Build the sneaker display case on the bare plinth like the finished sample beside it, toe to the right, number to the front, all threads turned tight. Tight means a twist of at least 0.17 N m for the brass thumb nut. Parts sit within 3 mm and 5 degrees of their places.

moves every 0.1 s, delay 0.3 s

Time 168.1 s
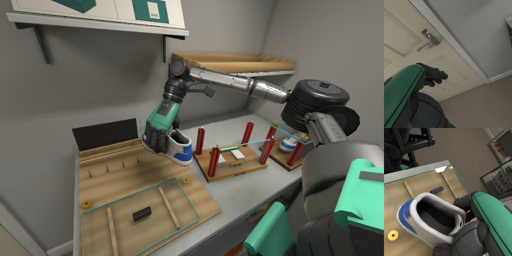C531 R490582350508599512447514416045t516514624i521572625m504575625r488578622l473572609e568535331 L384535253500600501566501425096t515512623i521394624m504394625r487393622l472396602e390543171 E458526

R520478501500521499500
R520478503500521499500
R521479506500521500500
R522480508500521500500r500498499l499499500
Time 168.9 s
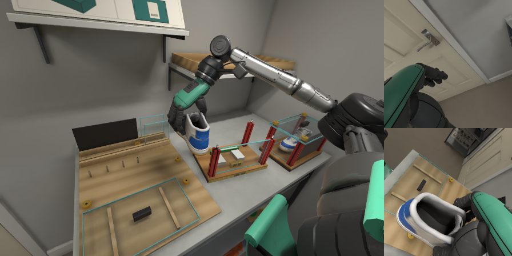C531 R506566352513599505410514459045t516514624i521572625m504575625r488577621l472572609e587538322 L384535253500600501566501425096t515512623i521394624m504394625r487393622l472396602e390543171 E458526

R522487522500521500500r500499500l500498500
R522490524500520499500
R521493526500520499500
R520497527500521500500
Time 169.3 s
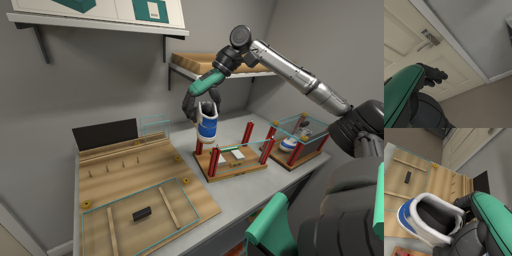C531 R515560359514599501402514487045t516514624i521572625m504575625r488577621l472572609e592540318 L384535253500600501566501425096t515512623i521394624m504394625r487393622l472396602e390543171 E458526

R520500528500521500500
R521504528501521500500
R520508527501520499500
R521514525500521500500
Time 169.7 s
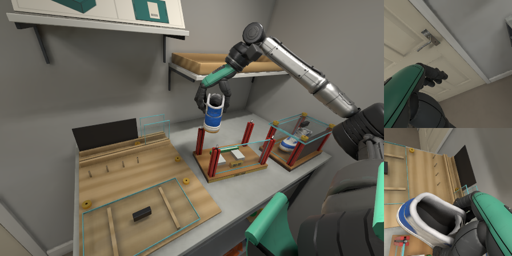C531 R523558369514599497402514515045t516514624i521572625m504575625r488577621l472572609e594541317 L384535253500600501566501425096t515512623i521394624m504394625r487393622l472396602e390543171 E458526

R520518523500521500500
R521524521501521500500t499513499m500498500l501498500
R521528517501520499500e509511490
R522534513500520500500e511515488 Le500502502
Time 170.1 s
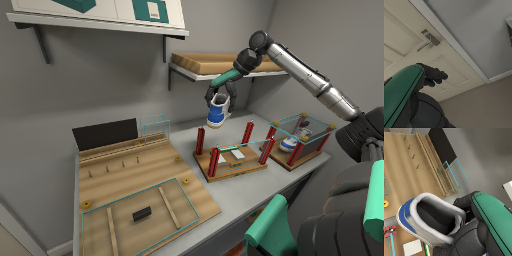C531 R531562380513599493411515543045t516514624i521572625m504575625r488577621l472572609e595542315 L384535253500600501566501425096t515512623i521394624m504394625r487393622l472396602e390543171 E458526

R521539509500521500500e512515485
R520542505501521500500e513514483
R521549499500521499500e514514480
R519552496500520500500
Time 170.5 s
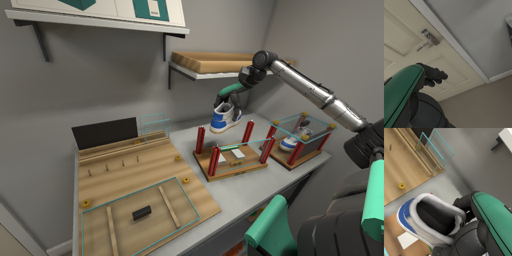C532 R540574386510599489427515566045t516514624i521572625m504575625r488577621l472571609e599545311 L384534253500600501567501425096t515512623i521394624m504394625r487393622l472396602e390543171 E458526

R516553495501520500500
R512548495501517500500
R507535496500512500500
R502519498500507500500
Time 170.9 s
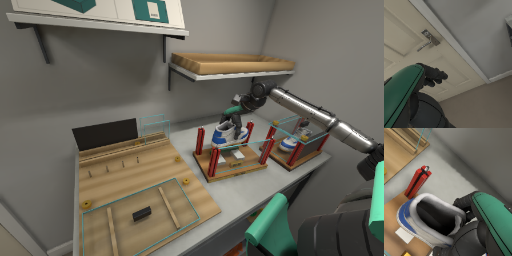C531 R547594386507599487449515585045t516514624i521572625m504575625r488577621l472571609e604552305 L384535253500600501566501425096t515512623i521394624m504394625r487393622l472396602e390543171 E458526

R500508499
hold
hold
hold
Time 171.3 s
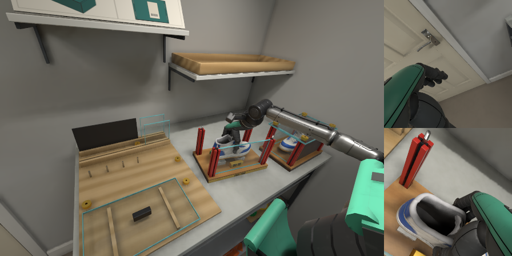C531 R550607385505599486463515592045t516514624i521572625m504575625r488577621l472571609e606553301 L384535253500600501567501425096t515512623i521394624m504394625r487393622l472396602e390543171 E458526

R500500499500499499500
R500502499501498499500
R500504499
R501505499500499499500
R501503499500500499500
hold
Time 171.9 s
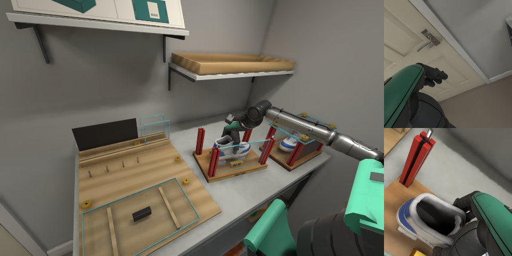C531 R550608385507599487462515591045t516514624i521572625m504575625r488577621l472571609e606553301 L384535253500600501566501425096t515512623i521394624m504394625r487393622l472396602e390543171 E458526

hold
R500500500t499510499i499494499l501499500
Rt500503500i500498500m500499500r500499500
Rt500499500i500501500m500501500r500501500l500501500
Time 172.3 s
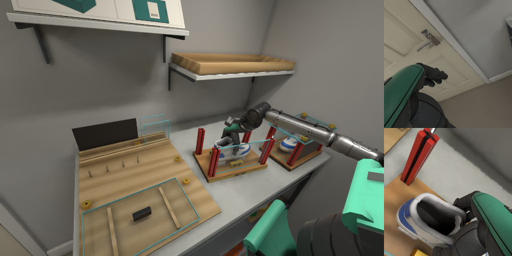C531 R550609385507599487461515591047t516512625i521573625m504575625r488577621l473572609e606553301 L384535253500600501566501425096t515512623i521394624m504394625r487393622l472396602e390543171 E458526

Rt500499500i500501500m500502500r500502500
Rt500499500i500502500m500502500r500503500l500502500
Rt500498500i500502500m500503500r500503500l500503500
Rt500495500i500508500m500506500r500506500l500508500
Rt500490500i500514500m500511500r500510500l500517499
Ri500513500m500510500l500516499
Rt499495500m500507500
Rt499501500
hold
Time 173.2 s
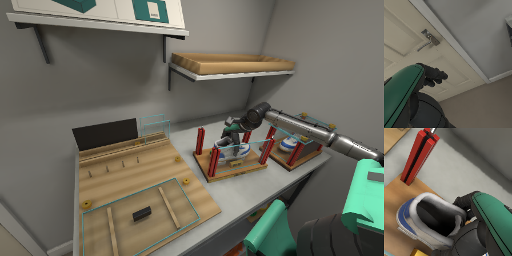C531 R550609385507599487461515591060t516507625i521581626m504582625r487584621l472581610e606553301 L384535253500600501567501425096t515512623i521394624m504394625r487393622l472396602e390543171 E458526

hold
R500499500
Rt500501500
hold
R500497500
R500491500e500504499
R500484500
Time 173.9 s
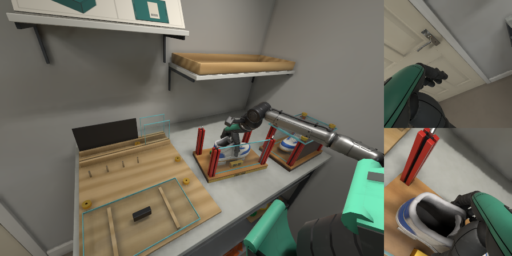C531 R550609385507599487461514591071t515503625i521589625m504589625r487589621l472592608e606552301 L384535253500600501567501425096t515512623i521394624m504394625r487393622l472396602e390543171 E458526

R500475499
R500468499
R500464500
R500464500
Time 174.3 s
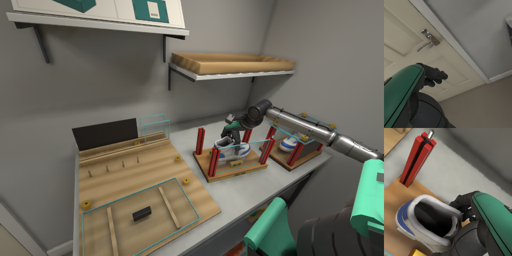C531 R550606385507599488461514591071t515504625i521589625m504589625r487589621l472592608e606553300 L384535253500600501567501425096t515512623i521394624m504394625r487393622l472396602e390543171 E458526

R500470500
R500478500
R500488500
hold
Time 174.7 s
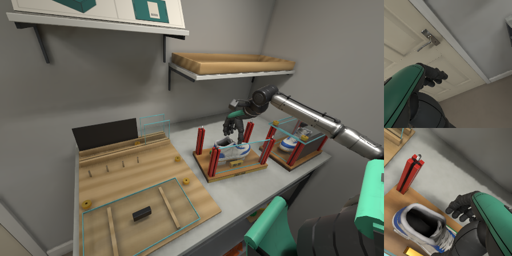C531 R550593385507599488461514591071t515504625i521589625m504589625r487589621l472592608e606552301 L384535253500600501567501425096t515512623i521394624m504394625r487393622l472396602e390543172 E458526

hold
hold
hold
hold
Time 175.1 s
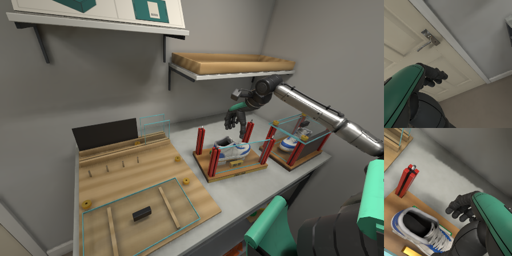C531 R550587385507599488461514591071t515504625i521589625m504589625r487589621l472592608e606552302 L384535253500600501566501425096t515512623i521394624m504394625r487393622l472396602e390543171 E458526

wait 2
Ri500501500
R500500500t500496500i501505500m500503500r500493500l500498501
Rt500491500i502510500m501509500r501470490l503481502
Rt500486499i502514499m502514500r502453466l506455490
Rt500488499i502509500m502514500r502460450l507449464
Rt500492498i501506499r502480456l504468451
hold
Rl499502483
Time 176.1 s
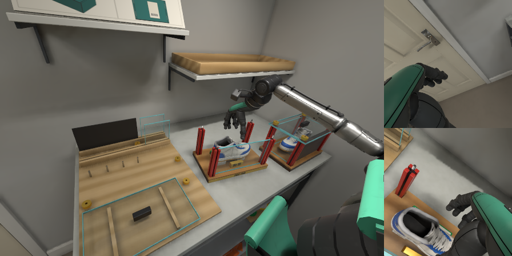C531 R550587385508599487461514591088t515495625i523599625m505597626r488560611l475571610e606552302 L384535253500600501567501425096t515512623i521394624m504394625r487393622l472396602e390543171 E458526

hold
Rl501500498
Rl501500499
hold
